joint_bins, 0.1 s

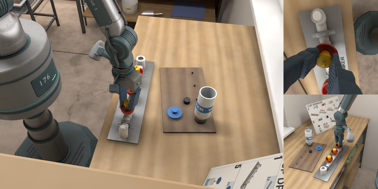R joints 3 38 116 -2 26 -74, 510 -28 97, -1 -2 -100, -95 30 0, 24. Torso joints 266. Base. Camera 763 -561 795, -22 62 -75, 94 33 0

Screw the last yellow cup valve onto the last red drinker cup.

127 129 127 129 129 172 0 128 128 128 128
